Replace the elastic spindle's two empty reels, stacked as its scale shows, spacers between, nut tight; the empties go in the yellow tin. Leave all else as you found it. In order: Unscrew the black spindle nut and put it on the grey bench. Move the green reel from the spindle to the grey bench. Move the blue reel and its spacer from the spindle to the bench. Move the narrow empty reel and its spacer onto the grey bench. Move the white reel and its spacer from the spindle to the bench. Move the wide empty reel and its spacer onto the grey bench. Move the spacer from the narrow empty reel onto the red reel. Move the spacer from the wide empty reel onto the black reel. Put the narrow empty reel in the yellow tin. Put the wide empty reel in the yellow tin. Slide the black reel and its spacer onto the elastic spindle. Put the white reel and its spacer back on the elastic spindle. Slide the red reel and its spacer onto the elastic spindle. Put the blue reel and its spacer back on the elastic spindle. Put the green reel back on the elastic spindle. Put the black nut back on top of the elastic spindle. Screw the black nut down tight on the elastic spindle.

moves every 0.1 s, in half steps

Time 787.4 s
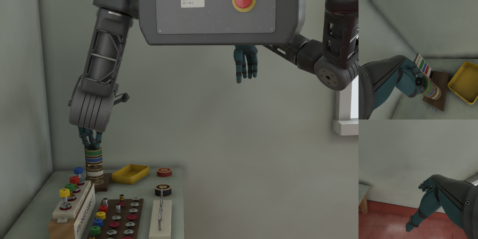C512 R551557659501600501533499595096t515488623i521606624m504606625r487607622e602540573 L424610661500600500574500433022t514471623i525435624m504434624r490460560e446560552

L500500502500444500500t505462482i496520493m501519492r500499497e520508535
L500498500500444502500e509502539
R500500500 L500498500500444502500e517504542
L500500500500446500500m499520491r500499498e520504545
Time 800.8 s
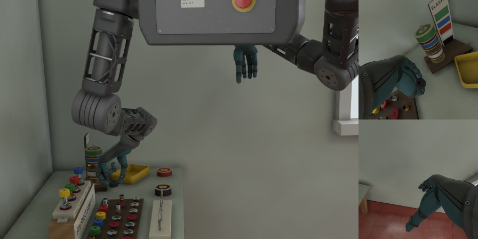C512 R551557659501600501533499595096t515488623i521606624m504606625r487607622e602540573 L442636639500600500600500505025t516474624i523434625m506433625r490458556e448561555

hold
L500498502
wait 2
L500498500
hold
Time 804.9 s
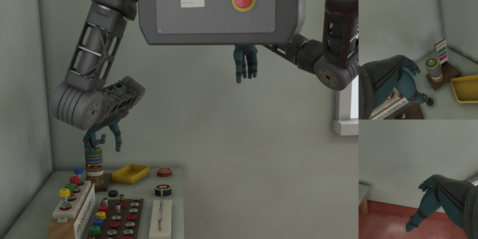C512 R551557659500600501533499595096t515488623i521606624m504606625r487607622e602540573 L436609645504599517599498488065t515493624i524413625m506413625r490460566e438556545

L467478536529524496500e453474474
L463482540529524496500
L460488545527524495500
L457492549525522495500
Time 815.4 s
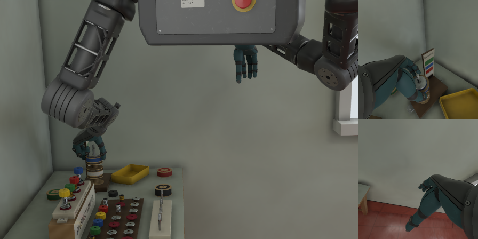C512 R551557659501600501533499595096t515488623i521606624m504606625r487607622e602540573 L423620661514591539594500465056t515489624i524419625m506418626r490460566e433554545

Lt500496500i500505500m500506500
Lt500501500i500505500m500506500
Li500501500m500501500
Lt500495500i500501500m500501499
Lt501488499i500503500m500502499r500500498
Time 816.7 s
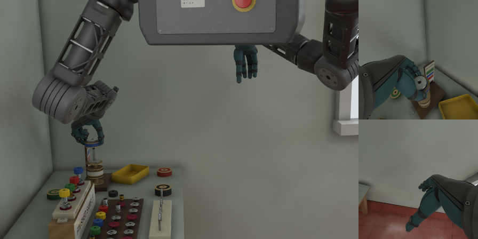C512 R551557659501600501533499595096t515488623i521606624m504606625r487607622e602540573 L422605661515591539594500465049t515488625i524424625m506423625r490460559e428550542

L429492489500514500500
L412536483500526500500e440450484
L413572483500534498500r500499499e436448496
L427588487500538498500e443454517
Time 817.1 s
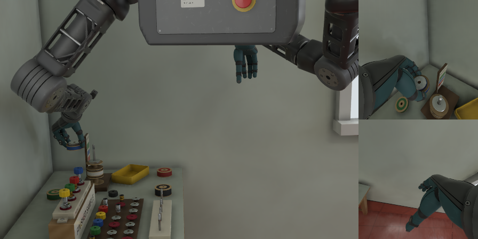C512 R551557659501600501533499595096t515488623i521606624m504606625r487607622e602540573 L409608658519591537588500453049t515487624i524424625m506423626r490459557e417541540

L449602489500536500500e459470537
L467604492500532500500i499506499r500498499
L482590496500522500500
L492566499
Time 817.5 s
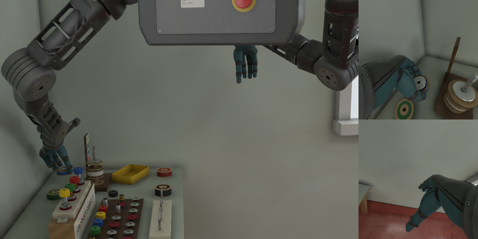C512 R551557659501600501533499595096t515488623i521606624m504606625r487607622e602540573 L398630656529591530573500432049t515487624i524424625m506423626r490457555e411537549

L500536500
L502514498500500500500
hold
hold
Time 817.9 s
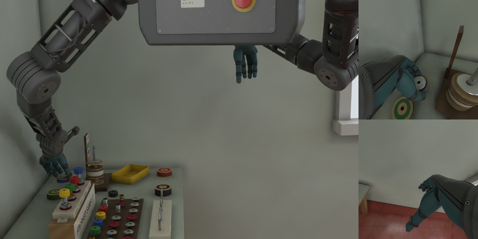C512 R551557659501600501533499595096t515488623i521606624m504606625r487607622e602540573 L398635656529591530573500431049t515487624i524424625m506423626r490456555e412540551

L502520500
L502542500498500500500
L504544499
L502532500t501490499i499504499m500504499
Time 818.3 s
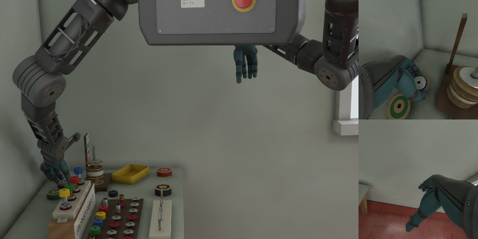C512 R551557659501600501533499595096t515488623i521606624m504606625r487607622e602540573 L399641656529591529573499431049t515487624i524424625m506423626r490456555e415542554

L500518498t500497500i500501500m500501500
Lt500501500i500499500m500499500
Lt500503500i500497500m500496500
Lt500504500i500495500m500494500
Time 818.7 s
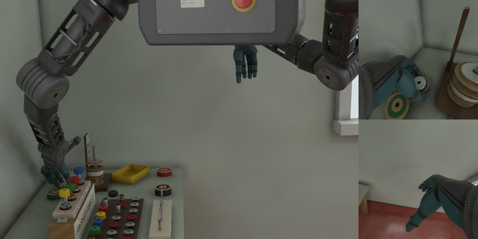C512 R551557659501600501533499595096t515488623i521606624m504606625r487607622e602540573 L398643656529591530573499431053t515490624i524422625m507422625r490456555e416544555

Lt500506500i500492500m500489500r500502504
Lt500503500m500489501r500501505
Lt500501500m500490501r500501505
Lt500499500m499493501r500501506
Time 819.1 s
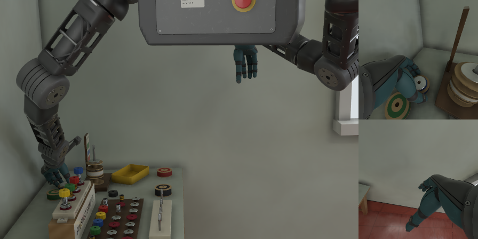C512 R551557659501600501533499595096t515488623i521606624m504606625r487607622e602540573 L398643656529591530573499431065t515494624i524415625m507413625r490458560e416544555

hold
Lr500501504
Lm499497501r500501502
L500502498498500500500
Lm499498501
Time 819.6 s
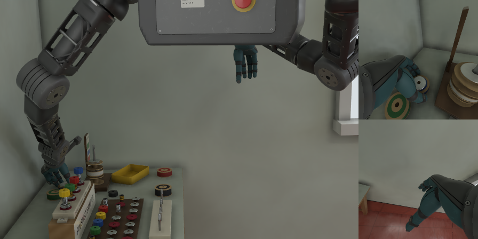C512 R551557659501600501533499595096t515488623i521606624m504606625r487607622e602540573 L399643656529591529573500431065t515493624i524414625m506412625r490460566e416544555

hold
L498498498t500501500i500499500
L498472498
L496440499
L494408501m500501499
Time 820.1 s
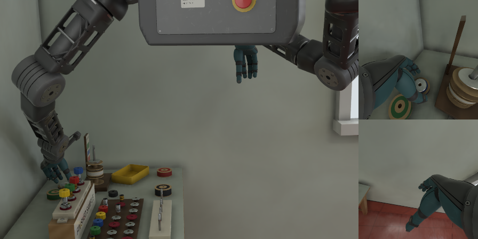C512 R551557659501600501533499595096t515488623i521606624m504606625r487607622e602540573 L398637656529591529573499431067t515494624i524414625m506410626r490460566e413541552

L500392502500498500500m501502499e455444458
L518390504500490500500e476462454
L535402507500482500500m501501500e504494456
L555428509502472500500m500501500e537532464
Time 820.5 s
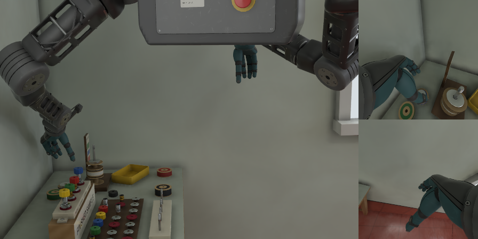C512 R551557659500600501533499595096t515488623i521606624m504606625r487607622e602540573 L401618657527591530576499435066t515494624i524413625m506412625r490460566e409534543

L565450512502464500500e561558478
L575464516502460500500
L579474516500462500500
L573502515500472500500
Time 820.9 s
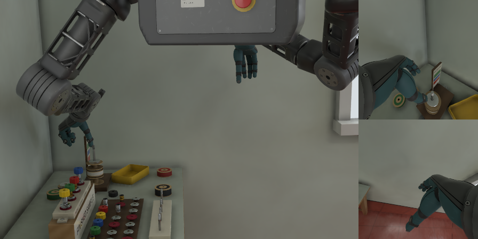C512 R551557659501600501533499595096t515488623i521606624m504606625r487607622e602540573 L416607659517591538591500459066t515494624i524413625m506413625r490460566e423547541

L559534512500486500500
L531556506e532524514
L512556502e517512510
L500536500e507504505
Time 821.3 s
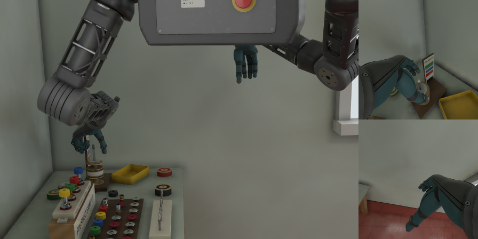C512 R551557659501600501533499595096t515488623i521606624m504606625r487607622e602540573 L423616661515591539594500465066t515494624i524413625m506413625r490460566e431553544

Le504502501
hold
hold
L498522498
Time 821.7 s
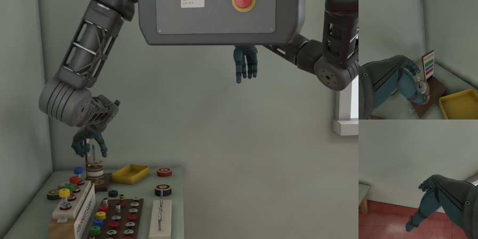C512 R551557659501600501533499595096t515488623i521606624m504606625r487607622e602540573 L423618661515591539594500465066t515494624i524413625m506413625r490460566e432553545

L498542500
L500544500
L500532500
L500518500e501502504
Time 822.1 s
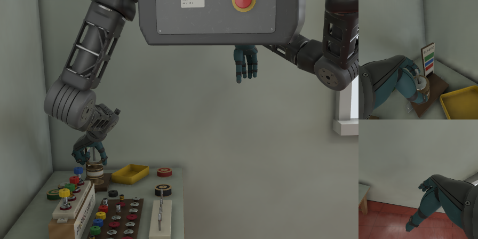C512 R551557659501600501533499595096t515488623i521606624m504606625r487607622e602540573 L423625661515591539594500465066t515494624i524413625m506413625r490460566e434555546

Le498498502
L500500500
Lt500495500i500505500m500505500
hold
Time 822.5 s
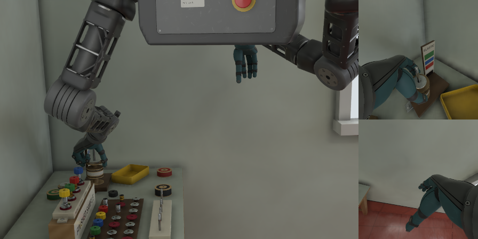C512 R551557659501600501533499595096t515488623i521606624m504606625r487607622e602540573 L423626661515591539594500465064t515493624i524414625m506414625r490460566e434555546

Lt500495500i500505500m500505500
Lt500495500i500505500m500505500
Li500505500m500505500
Lt500496500i500505500m500505500
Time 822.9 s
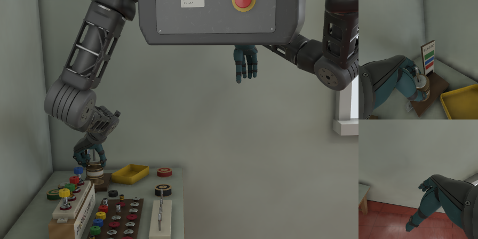C512 R551557659501600501533499595096t515488623i521606624m504606625r487607622e602540573 L423626661515591539594500465051t515487624i524421625m506421625r490460566e434555546

Lt500496500i500505500m500505500
Lt500501500i499500500m500505500
Li500499500m500505500
Lm500502500
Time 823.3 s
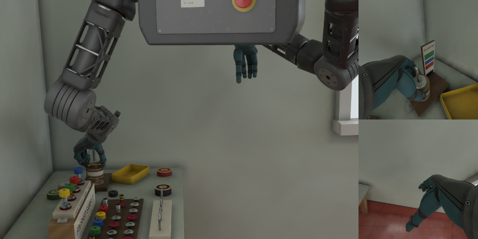C512 R551557659501600501533499595096t515488623i521606624m504606625r487607622e602540573 L423626661515591539594500465048t514487624i524423625m506426625r490460566e434555546

Lt501494500i500503500
Lt501491499i499505499m500502499r500500497
hold
Lt500493499i500506499m500504499r500500497
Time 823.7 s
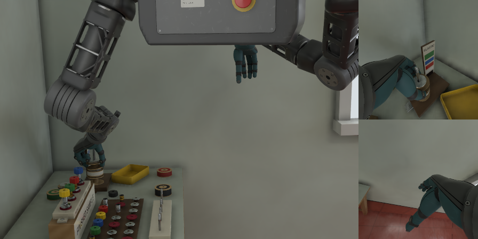C512 R551557659501600501533499595096t515488623i521606624m504606625r487607622e602540573 L423626661515591539594500465044t515484624i523423625m506427625r490460563e434555546

Lr500500497
hold
Lr500500497
L500496500r500499497
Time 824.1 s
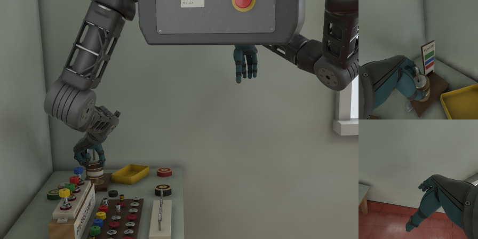C512 R551557659501600501533499595096t515488623i521606624m504606625r487607622e602540573 L423626661515591539594500465043t514483624i524424625m506427625r490460560e434555546

L500478500
L500458500
L500442502t502494500r500499499
L500436502e477486489
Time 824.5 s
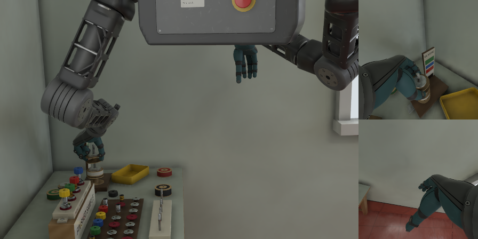C512 R551557659501600501533499595096t515488623i521606624m504606625r487607622e602540573 L423621661515591539594500465043t514483624i524424625m506428625r490459558e432553545

L498432502e477486491
L500432500e481488491
L510434501e487492494
L526444503e496496499
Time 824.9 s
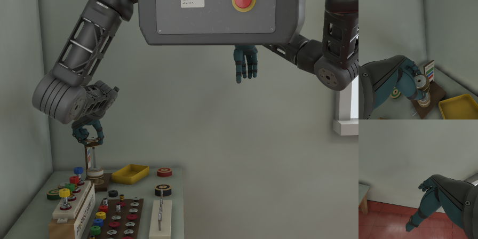C512 R551557659501600501533499595096t515488623i521606624m504606625r487607622e602540573 L423607661515591539594500465043t515484624i524424625m506429625r490458557e428551543

L560474506e517512506
L588510505e539524513
L604536503e552532517
L602546505e558530518
